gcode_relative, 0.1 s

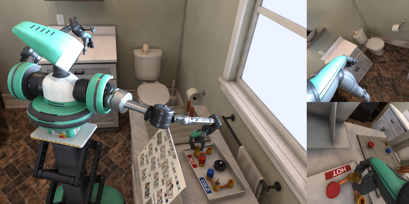R 161 -703 873, -10 -19 -98, 38 90 -22, 28, tips 13 24 124, 25 67 126, 6 67 125, -10 40 62, -21 39 56. L 490 82 1237, 0 0 -100, -100 0 0, 96, tips 15 12 123, 21 -106 124, 4 -106 125, -13 -107 122, -28 -104 102. Base. Camera -918 -646 1884, 81 16 -56, 22 -97 4

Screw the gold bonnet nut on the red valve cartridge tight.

T1 G91 G1 X0.3 Y-0.1 Z0.1 A-0.2 B0.2 C-12.1 S13.4
T1 M100 (ring) 0.0 -0.1 -1.4
T1 M100 (little) -0.1 1.0 -0.9
